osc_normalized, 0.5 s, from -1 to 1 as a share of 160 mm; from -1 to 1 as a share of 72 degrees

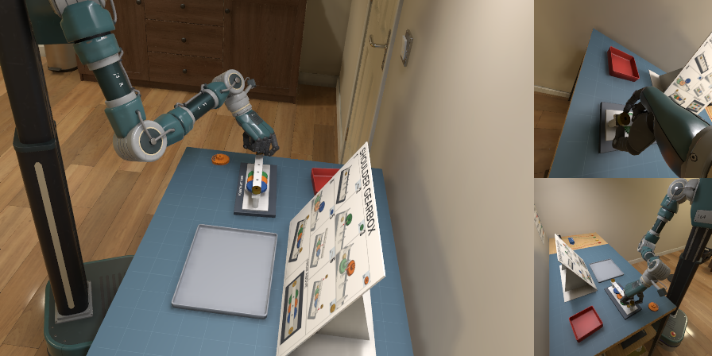R 498 -151 60, 0 0 -100, 67 -74 0, 16, tips 17 25 107, 17 67 108, 7 45 64, -10 42 56, -22 42 51. Base. Camera 84 -1275 801, 30 77 -57, 94 -32 7

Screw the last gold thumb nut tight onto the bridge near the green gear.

[0.017, 0.000, -0.002, 0.000, 0.001, 0.810, 0.64, 0.003, 0.005, -0.008, 0.000, 0.000, 0.000, 0.000, -0.004, 0.048, 0.001, 0.003, 0.047, -0.001, -0.016, 0.047, 0.000, 0.000, 0.000]
